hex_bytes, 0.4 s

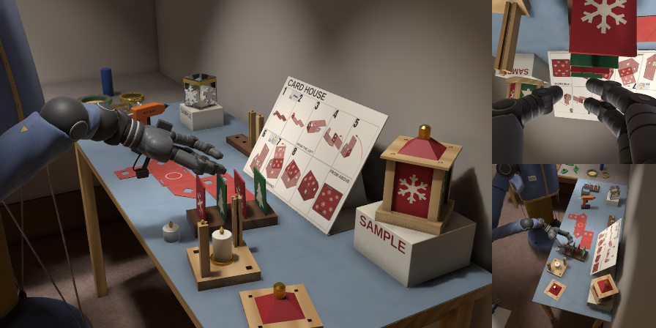R -77 474 1125, 85 46 24, -28 1 96, 30, tips 0 -27 176, 15 26 178, -15 25 178. Base. Camera 644, 0 39 92, 100 1 0

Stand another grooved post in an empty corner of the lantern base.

6F1CE89E77B28127CDCD0800800800800800800800800800800800800
